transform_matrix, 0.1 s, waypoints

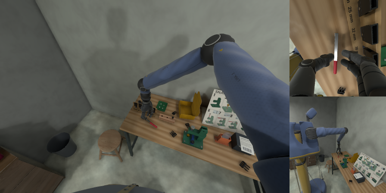R 700 108 63, -4 -8 -100, 87 -49 0, 20, tips 0 -22 177, 15 20 178, -15 20 178. Base. Camera 139 15 878, 69 15 -70, 20 -98 0
matrix: 0.484 0.874 -0.044 0.700 0.870 -0.486 -0.081 0.108 -0.092 0.001 -0.996 0.063; gripper: 0.020; thumb: 0.000 -0.022 0.177; index: 0.015 0.020 0.178; middle: -0.015 0.020 0.178
base: 0.000 0.000 0.000

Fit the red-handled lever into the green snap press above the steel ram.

matrix: 0.500 0.865 -0.043 0.697 0.861 -0.502 -0.081 0.109 -0.092 0.003 -0.996 0.053; thumb: 0.000 -0.023 0.176; index: 0.015 0.021 0.178
base: 0.000 0.000 -0.001
